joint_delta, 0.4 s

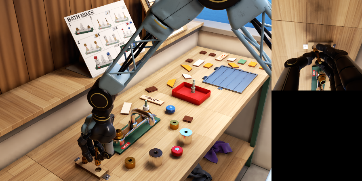R joints -23 36 -5 108 -3 25 23, 716 210 94, 20 0 -98, 98 -1 20, 7, tips 0 -14 175, 30 6 176, 0 16 179, -30 6 176. Torso joints 574. Camera 111 793 820, 52 -70 -49, -81 -59 -2

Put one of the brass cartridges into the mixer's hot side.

R572478521501506519438493t500507497i500500500m500490496r500500500
